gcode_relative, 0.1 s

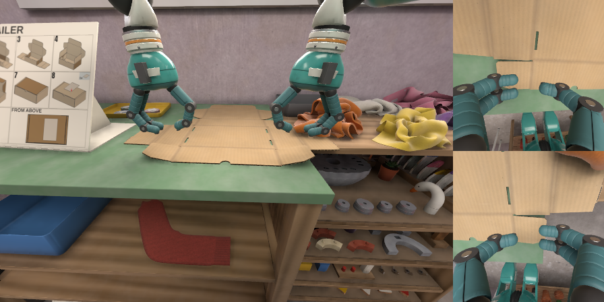R 530 -151 902, -1 10 -99, -4 -99 -10, 30, tips 0 -24 130, 12 23 131, -12 23 131. L 541 125 903, -1 -11 -99, -5 -99 11, 29, tips 0 24 130, 12 -22 130, -12 -22 130. Base. Head 0 29. Camera 198 0 1039, 88 0 -48, 0 -100 0

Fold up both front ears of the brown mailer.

T1 G91 G1 X-1.4 Y-8.0 Z-5.4 A1.5 B0.0 C-0.5 S30.1
T2 G91 G1 X2.7 Y15.7 Z-5.6 A-1.5 B0.0 C-0.5 S29.1
